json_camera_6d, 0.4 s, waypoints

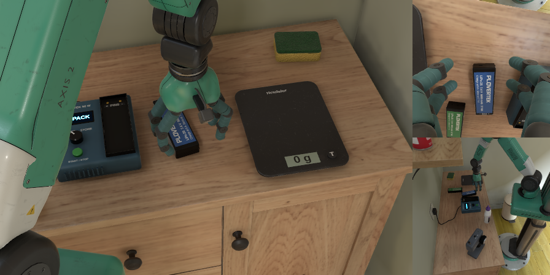R -26 -7 979, 1 66 75, -93 28 -23, 76, tips 18 -46 147, 18 46 147, -18 46 147, -18 -46 147. Camera 805, -1 -66 -75
{"arm": {"position": [-0.026, -0.007, 0.979], "rotation": [0.366, 0.698, -0.615, -0.930, 0.284, -0.232], "gripper": 0.076, "thumb": [0.018, -0.046, 0.147], "index": [0.018, 0.046, 0.147], "middle": [-0.018, 0.046, 0.147], "ring": [-0.018, -0.046, 0.147]}}

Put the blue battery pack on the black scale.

{"arm": {"position": [-0.030, -0.013, 0.985], "rotation": [0.361, 0.703, -0.613, -0.933, 0.278, -0.231], "gripper": 0.069, "thumb": [0.018, -0.041, 0.147], "index": [0.018, 0.040, 0.147], "middle": [-0.018, 0.040, 0.147], "ring": [-0.018, -0.041, 0.147]}}
